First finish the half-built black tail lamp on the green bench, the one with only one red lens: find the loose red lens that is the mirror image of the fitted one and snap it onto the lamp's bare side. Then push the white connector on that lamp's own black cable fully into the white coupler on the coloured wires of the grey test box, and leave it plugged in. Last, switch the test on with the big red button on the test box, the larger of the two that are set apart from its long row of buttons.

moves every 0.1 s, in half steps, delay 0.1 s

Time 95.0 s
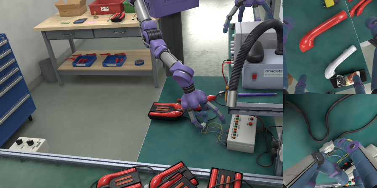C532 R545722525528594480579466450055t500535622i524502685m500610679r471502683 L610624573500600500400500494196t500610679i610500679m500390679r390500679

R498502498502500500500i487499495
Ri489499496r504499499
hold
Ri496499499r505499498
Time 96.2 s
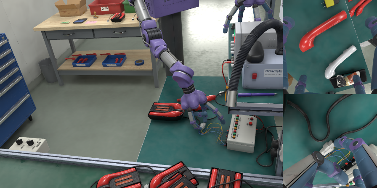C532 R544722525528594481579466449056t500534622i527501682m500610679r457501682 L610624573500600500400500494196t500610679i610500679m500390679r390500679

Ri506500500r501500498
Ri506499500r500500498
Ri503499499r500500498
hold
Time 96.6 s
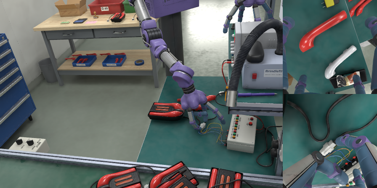C532 R544722525528594481579466449055t500535622i532500681m500610679r458500680 L610624573500600500400500494196t500610679i610500679m500390679r390500679

Ri500500498
hold
Ri500500499
R500498500
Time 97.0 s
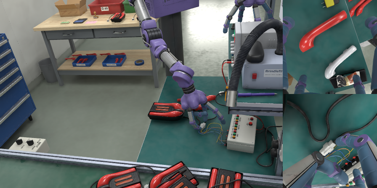C532 R544722525528594481579466449055t500535622i532500679m500610679r458500679 L610624573500600500400500494196t500610679i610500679m500390679r390500679

R500486498498500498500
R497476492496498498500
R490480477492492495500
R486490462489486493500
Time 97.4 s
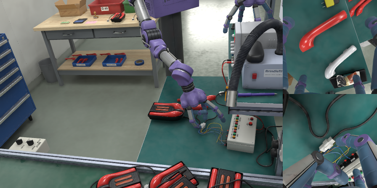C532 R544718523530593479580463453055t500535622i532500679m500610679r458500679 L610624573500600500400500494196t500610679i610500679m500390679r390500679

R482496460487486493500
R486498464487488493500
R492498479
R497500492496498498500
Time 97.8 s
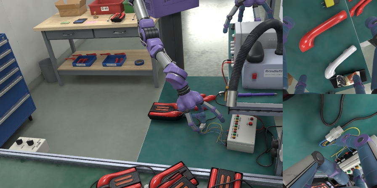C532 R541718516536590474582456463055t500535622i532500679m500610679r458500679 L610624573500600500400500494196t500610679i610500679m500390679r390500679

hold
hold
Rt500494515i507500499m500498499r492500499
Rt500485529m500498500r484500503
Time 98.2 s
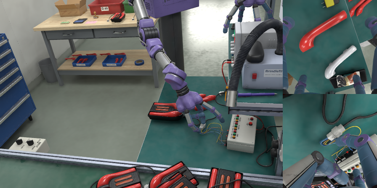C532 R541718516537589474582456463056t500533626i533500679m500609679r456500679 L610624573500600500400500494196t500610679i610500679m500390679r390500679

Rt500484528i507500499m500496500r484500503
Rt500480526i509500500m500495500r484500502
Rt500477523i510500500m500495500r483500501
Rt500481518i511500501m500494501r483500501
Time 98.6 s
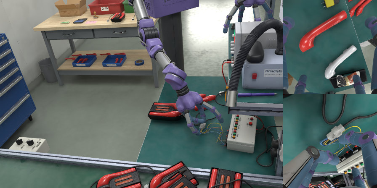C532 R541718516537589474582456463075t500508664i544500678m500603679r435500682 L610624573500600500400500494196t500610679i610500679m500390679r390500679

Rt500491507i511500501m500494501r483500500
Ri512500501m500494501r483500499
Ri511500500m500495500r483500498
Rt500499500m500496499r483500497
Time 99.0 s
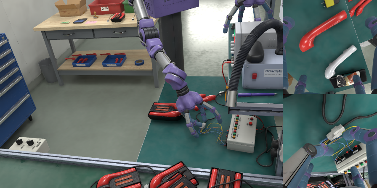C532 R541718516537589474582456463077t500499671i558500679m500596680r414500682 L610624573500600500400500494196t500610679i610500679m500390679r390500679

Rt500498502i504500500m500496500r483500497
Rt500496505m500498500r483500496
R500502500t500494505m500499500r483500495
R500508500500498498500r484500494
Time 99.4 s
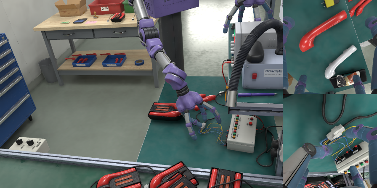C532 R541718516537589474582456463078t500495676i562500679m500593679r392500678 L610624573500600500400500494196t500610679i610500679m500390679r390500679

R500516500499496494500r484500493
R498516500499498494500r484500493
R498514500r485500492
R500510500r485500491
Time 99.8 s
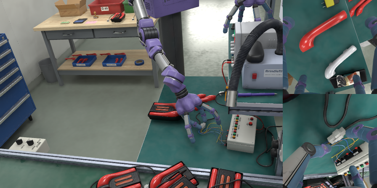C532 R541721516540588474581453465080t500492677i562500679m500592679r372500669 L610624573500600500400500494196t500610679i610500679m500390679r390500679

R500510500r489500492
hold
Ri501500500
Ri502499499
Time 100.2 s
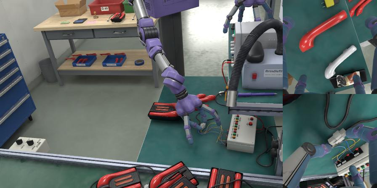C532 R541722516540588474581453465080t500492677i562500679m500592679r362500662 L610624573500600500400500494196t500610679i610500679m500390679r390500679

R500502500500500500500
hold
Ri501498501
hold
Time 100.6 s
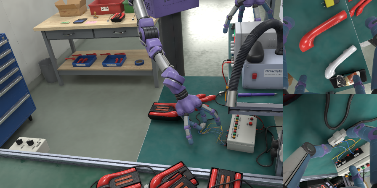C532 R541722516540588474581453465080t500492677i563500678m500592679r362500662 L610624573500600500400500494196t500610679i610500679m500390679r390500679

R500502500i499499502
R500506502496500504500i498499502
R502510504491500505500i497500501
Ri496500500
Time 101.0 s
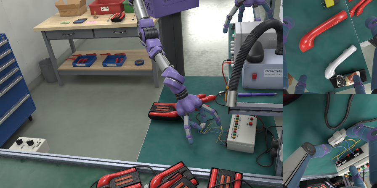C532 R541722516539588472581453466080t500492677i563501680m500592679r362500662 L610623573500600500400500494196t500610679i610500679m500390679r390500679

hold
R502510502498500502500i497497499
Ri497495499
Ri498493499
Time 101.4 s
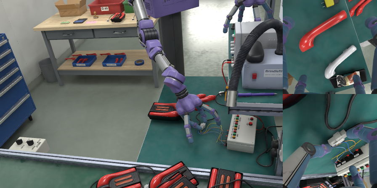C532 R541722516539588471582453466080t500492677i562502678m500592679r362500662 L610624573500600500400500494196t500610679i610500679m500390679r390500679

Ri498492499
Ri498491500
Ri498491501
Ri498492502
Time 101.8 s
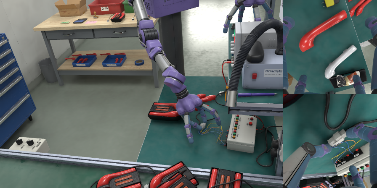C532 R541722516539588471581453466080t500492677i562499678m500592679r362500662 L610624573500600500400500494196t500610679i610500679m500390679r390500679

Ri493496503
Ri493497503
Ri493498502
Ri491497501
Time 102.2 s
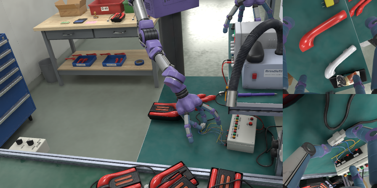C532 R541722516539588472581453466080t500492677i561500681m500592679r362500662 L610623573500600500400500494196t500610679i610500679m500390679r390500679

hold
hold
hold
hold
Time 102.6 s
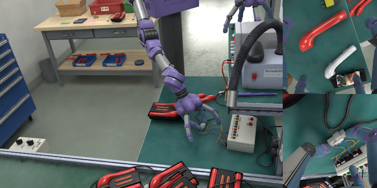C532 R541722516539588472581453466080t500492677i560501681m500592679r362500662 L610623573500600500400500494196t500610679i610500679m500390679r390500679

hold
hold
hold
hold
